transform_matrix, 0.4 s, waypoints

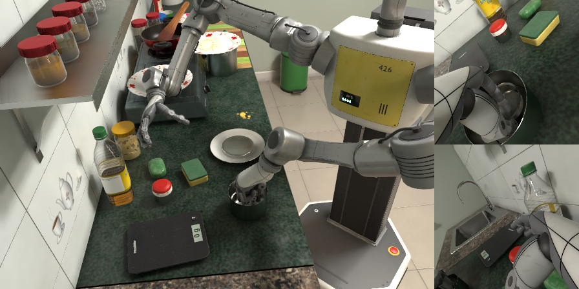R 549 -441 171, 3 88 -47, 100 -4 0, 104, tips 7 -29 125, 25 131 123, 6 131 124, -11 132 119. L 513 -143 32, -8 7 -99, -74 67 11, 6, tips 16 -35 134, 17 -68 136, 7 -47 81, -10 -44 71. Camera 1100 317 843, -55 -55 -62, -66 75 -8
right matrix: 0.018 0.999 0.033 0.549 0.466 -0.038 0.884 -0.441 0.885 0.000 -0.466 0.171; gripper: 0.104; thumb: 0.007 -0.029 0.125; index: 0.025 0.131 0.123; middle: 0.006 0.131 0.124; ring: -0.011 0.132 0.119
left matrix: -0.673 -0.736 -0.077 0.513 -0.740 0.669 0.071 -0.143 -0.001 0.105 -0.994 0.032; gripper: 0.006; thumb: 0.016 -0.035 0.134; index: 0.017 -0.068 0.136; middle: 0.007 -0.047 0.081; ring: -0.010 -0.044 0.071

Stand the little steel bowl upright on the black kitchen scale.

right matrix: 0.018 0.999 0.034 0.549 0.465 -0.038 0.884 -0.441 0.885 0.000 -0.466 0.171; thumb: 0.006 -0.029 0.124; middle: 0.006 0.130 0.124
left matrix: -0.673 -0.738 -0.051 0.512 -0.740 0.672 0.044 -0.141 0.002 0.067 -0.998 0.030; gripper: 0.000; thumb: 0.017 -0.047 0.131; index: 0.019 -0.053 0.131; middle: 0.007 -0.047 0.077; ring: -0.010 -0.044 0.068
